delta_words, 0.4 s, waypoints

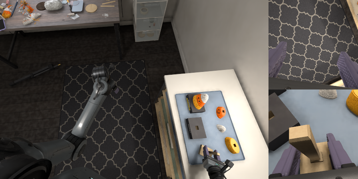R 451 838 -63, 32 66 68, 91 0 -42, 49. L -155 781 321, 7 100 5, 82 -3 -57, 94. Base. Camera 900, 0 93 36, 100 0 0

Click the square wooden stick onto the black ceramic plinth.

R right 0 close 49 L right 0 B500500500
